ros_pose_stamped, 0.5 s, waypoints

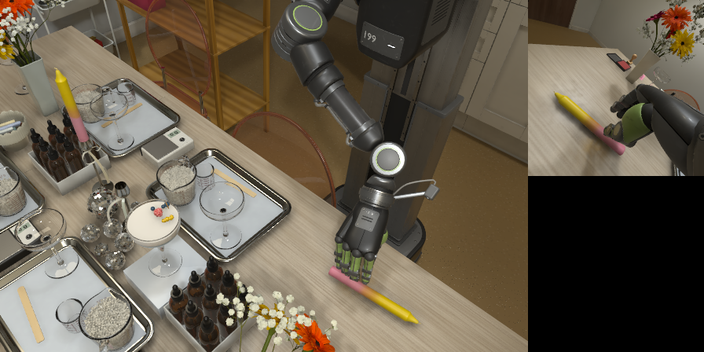R 467 256 826, 8 14 -99, 97 22 11, 27, tips 16 29 113, 25 71 114, 6 72 115, -11 72 112, -28 74 99. Camera 938 450 1587, -49 -48 -73, -70 71 0
pose: {position: {x: 0.4669, y: 0.2563, z: 0.8260}, orientation: {x: -0.619, y: -0.782, z: -0.079, w: 0.014}}
gripper: {position: 0.0266}
thumb: {thumb_x: 0.0163, thumb_y: 0.0289, thumb_z: 0.1132}
index: {index_x: 0.0252, index_y: 0.0711, index_z: 0.1138}
middle: {middle_x: 0.0065, middle_y: 0.0724, middle_z: 0.1147}
ring: {ring_x: -0.0113, ring_y: 0.0721, ring_z: 0.1116}
little: {little_x: -0.0278, little_y: 0.0744, little_z: 0.0990}

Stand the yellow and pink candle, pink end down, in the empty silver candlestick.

pose: {position: {x: 0.4682, y: 0.2727, z: 0.7722}, orientation: {x: -0.532, y: -0.847, z: -0.003, w: 0.003}}
gripper: {position: 0.0305}
thumb: {thumb_x: 0.0163, thumb_y: 0.0271, thumb_z: 0.1128}
index: {index_x: 0.0248, index_y: 0.0739, index_z: 0.1139}
middle: {middle_x: 0.0064, middle_y: 0.0737, middle_z: 0.1148}
ring: {ring_x: -0.0113, ring_y: 0.0731, ring_z: 0.1116}
little: {little_x: -0.0278, little_y: 0.0753, little_z: 0.0990}
